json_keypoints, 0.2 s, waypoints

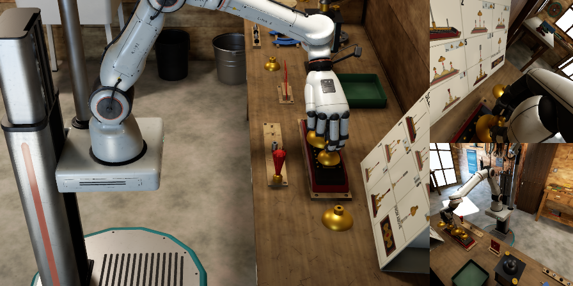R 661 -124 128, 2 0 -100, 10 -100 0, 17, tips 21 46 176, 33 85 178, 8 85 177, -14 61 79, -31 59 72. Base. Camera 325 -1452 1040, 1 82 -57, 100 -2 -1
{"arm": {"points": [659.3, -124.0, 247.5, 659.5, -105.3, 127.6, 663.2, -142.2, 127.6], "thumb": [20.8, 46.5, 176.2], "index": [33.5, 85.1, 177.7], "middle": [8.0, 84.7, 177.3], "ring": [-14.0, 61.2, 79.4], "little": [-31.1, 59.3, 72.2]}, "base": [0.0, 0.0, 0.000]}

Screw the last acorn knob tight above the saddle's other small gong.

{"arm": {"points": [662.4, -124.2, 247.5, 665.9, -113.7, 127.5, 659.6, -135.2, 127.5], "thumb": [24.4, 64.7, 171.0], "index": [32.6, 77.6, 174.8], "middle": [8.4, 77.8, 174.6], "ring": [-14.4, 60.9, 79.5], "little": [-30.4, 59.0, 72.7]}}
